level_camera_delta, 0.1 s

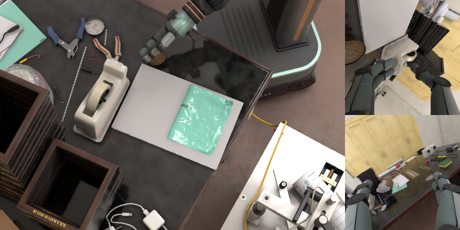R -246 1170 1165, -77 7 -64, -56 41 72, 126, tips 0 -75 146, 12 74 147, -12 74 147. L -68 1356 644, -73 32 -61, 10 -83 -55, 33, tips 0 26 146, 12 -24 146, -12 -25 147. Camera 1453, 0 94 33, 100 0 0

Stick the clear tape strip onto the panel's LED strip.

R500500500500500500500 L489503511487511491501t500500500i500499500m500500499
